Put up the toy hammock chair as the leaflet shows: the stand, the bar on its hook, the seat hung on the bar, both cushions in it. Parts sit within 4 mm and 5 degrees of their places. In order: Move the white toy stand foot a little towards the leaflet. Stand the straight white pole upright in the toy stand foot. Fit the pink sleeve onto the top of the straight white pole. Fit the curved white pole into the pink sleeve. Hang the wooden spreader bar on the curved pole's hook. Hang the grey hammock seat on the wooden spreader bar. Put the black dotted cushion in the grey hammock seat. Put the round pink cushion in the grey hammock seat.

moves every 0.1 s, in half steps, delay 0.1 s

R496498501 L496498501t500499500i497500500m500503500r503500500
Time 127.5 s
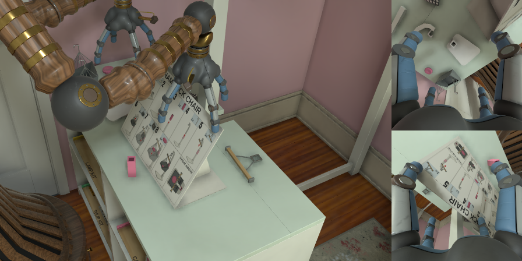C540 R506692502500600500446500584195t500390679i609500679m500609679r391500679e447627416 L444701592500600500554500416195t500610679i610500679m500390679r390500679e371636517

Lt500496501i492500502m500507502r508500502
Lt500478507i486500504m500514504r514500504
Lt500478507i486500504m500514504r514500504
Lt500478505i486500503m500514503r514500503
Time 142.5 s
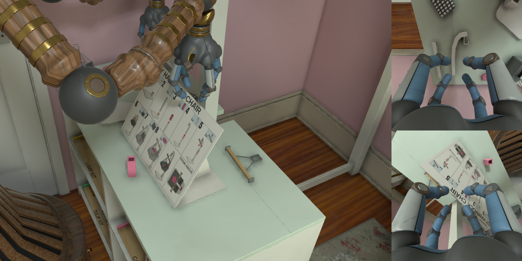C540 R506677502500600500446500584057t500461679i538500678m500538678r462500678e452621414 L469719634500600500473500404048t500534679i534500679m500466678r466500679e394629563

L491498504 B500499498
L487498509500498500500 B501499496
L484498511 B501499495
L481500516500496500500 B501498493
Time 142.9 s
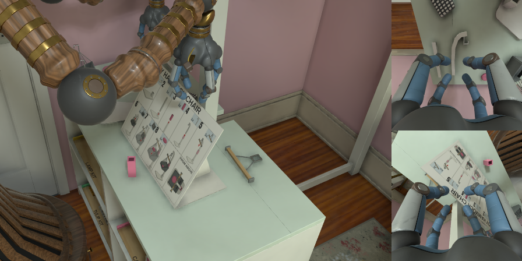C540 R506677500500600500447500585057t500461679i538500678m500538678r462500678e452621413 L469719633500600500473500404048t500534679i534500679m500466678r466500679e394630562

L475500519 B501498492
L474498522500496500500 B501497491
L471498526500496500500 B501497489
L467498529500496500500 B501497487
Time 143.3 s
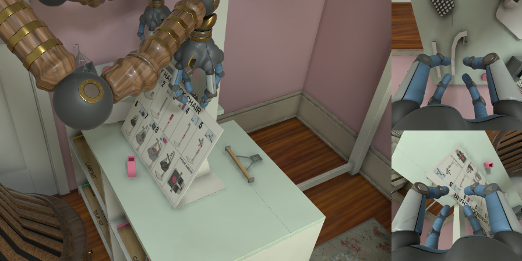C540 R507677495500600500449500586057t500461679i538500678m500538678r462500678e451621409 L469719634500600500473500404048t500534679i534500679m500466678r466500679e395631561

L463498530500494500500 B502497486
L460500534500492500500e498502511 B502496486
L458500537500494500500 B502495484
L459498539500494500500 B502495483
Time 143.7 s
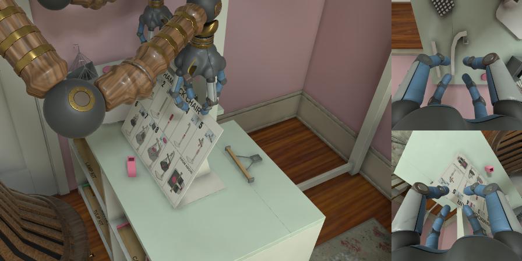C540 R508677487500600500453500588057t500461679i538500678m500538678r462500678e448621403 L468719634500600500473500404048t500534679i534500679m500466678r466500679e396633559

L453498540500492500500 B502495482
L452498544500492500500 B502495481
L448498547500492500500 B503495480
L446500547500492500500 B503495479
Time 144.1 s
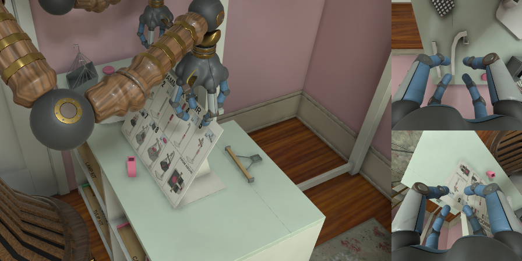C540 R509676473500600500458500591057t500461679i538500678m500538678r462500678e443621393 L468719634501600500473500404048t500534679i534500679m500466678r466500679e400636556

L445500550500490500500 B503494478
L445500550500490500500e495504517 B502494477
L443498550500492500500e495504517 B503494477
L441498550500492500500e494506522 B503494477
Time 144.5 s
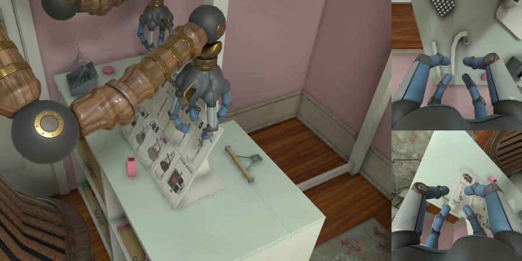C540 R509677459500600500465500594057t500461679i538500678m500538678r462500678e438620384 L469719634501600500473500404048t500534679i534500679m500466678r466500679e403639552

L438500555500490502500 B503493477
L439500555500490502500 B503493476
L439500555500490500500 B503493475
L439498555500490500500 B503494475
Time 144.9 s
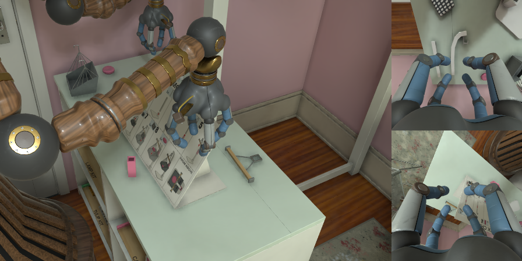C540 R508677444500600500472500596057t500461679i538500678m500538678r462500678e432620374 L468719634501600500473500404048t500534679i534500679m500466678r466500679e407641550

L439498555500490500500 B503494476
L439500555502490500500 B503493476
L439502555500490500500e496504521 B503493476
L441498552500490500500e500502522 B503494476
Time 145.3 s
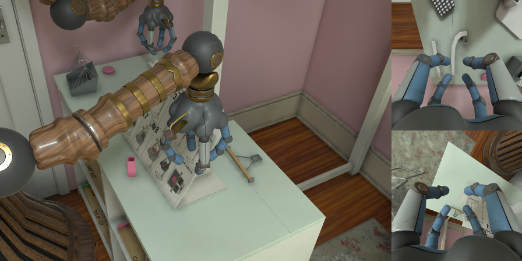C540 R506677429500600500479500598057t500461679i538500678m500538678r462500678e425621365 L468719634501600500473500404048t500534679i534500679m500466678r466500679e411643547

L443498552500490500500e499504525 B502494477
L441500552500492500500e495504525 B502494477
L443500552500492500500 B503494478
L445500550500492502500 B503494478
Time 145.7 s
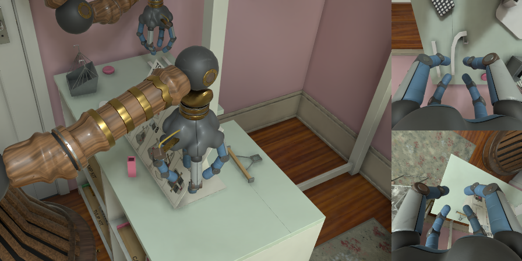C540 R503676417500600500485500599057t500461679i538500678m500538678r462500678e419621359 L468719634501600500473500404048t500534679i534500679m500466678r466500679e414644545

L446500547500490502500 B503494479
L450498545502492500500 B502494480
L452498544502492500500 B502495481
L455500541500492500500 B502495481
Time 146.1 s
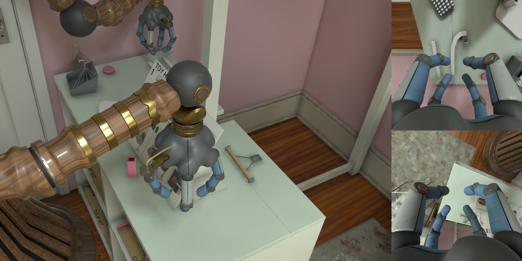C540 R499677403500600500492500600057t500461679i538500678m500538678r462500678e410620350 L468719634500600500473500404048t500534679i534500679m500466678r466500679e418646542

L457500541500494500500 B502495482
L459500539500494500500 B502496484
L462500534500494500500 B502496485
L465500531500494500500 B502496486
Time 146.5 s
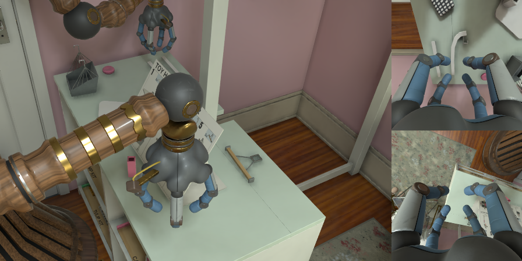C540 R496677393500600500497500600057t500461679i538500678m500538678r462500678e404620345 L468719634501600500473500404048t500534679i534500679m500466678r466500679e421647541

L469500529500494500500e507498513 B502497488
L471500526e506496511 B502497489
L476500523500496500500 B501497490
L479500518 B501498492
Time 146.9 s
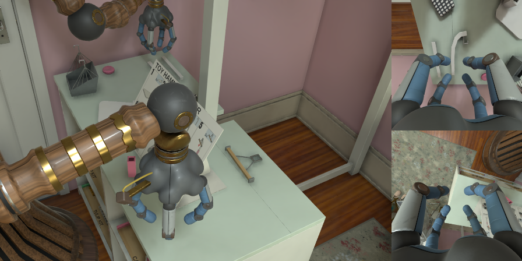C540 R494676387500600500500500600057t500461679i538500678m500538678r462500678e401620342 L468719634501600500473500404048t500534679i534500679m500466678r466500679e424647540

L481500516500498500500 B501499493
L484500513500498500500 B501499494
L490500510500498500500 B500499496
L493500505 B500499498
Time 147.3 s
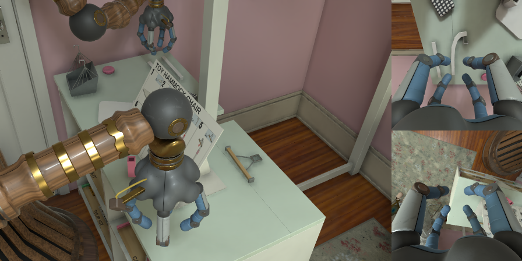C540 R492677383500600500503500600057t500461679i538500678m500538678r462500678e398620340 L468719634500600500473500404048t500534679i534500679m500466678r466500679e425647539

L495498503
hold
hold
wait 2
L503502504
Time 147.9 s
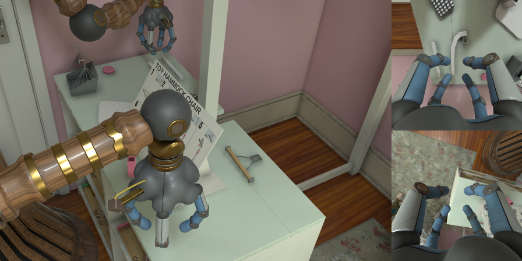C540 R492677383500600500503500600057t500461679i538500678m500538678r462500678e398620340 L468719634500600500473500404048t500534679i534500679m500466678r466500679e425647539

L511504506
L520506508500500498500e505498515
L527510511e502498522
L530514517502502498500e505496526
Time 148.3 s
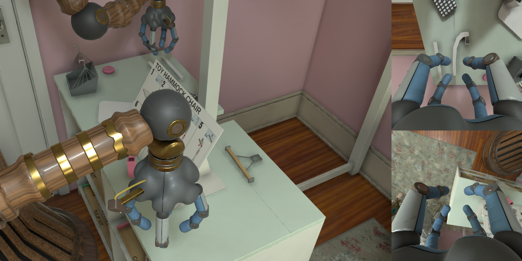C540 R492677383500600500503500600057t500461679i538500678m500538678r462500678e398620340 L472720635501600500473500404048t500534679i534500679m500466678r466500679e426646542

L536516519501502496500e508494529
L538520519e507496533
L538522519502502498500e505494538
L536524519502502498500e503494538
